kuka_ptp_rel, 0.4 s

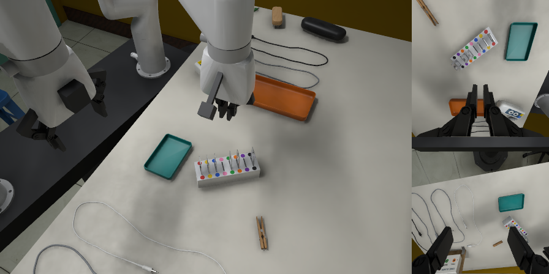R joints 56 -23 -18 120 -7 81 -140, 369 -130 255, 0 0 -100, 0 100 0, 89. L joints 40 8 -16 101 2 71 -57, 529 112 186, 0 0 -100, -98 -18 0, 10. Camera 782 -278 690, -38 47 -79, 80 59 -4

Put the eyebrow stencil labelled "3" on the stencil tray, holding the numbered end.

L: PTP_REL {A1 0.86, A2 8.67, A3 -0.89, A4 -6.55, A5 3.05, A6 -1.35, A7 24.29}
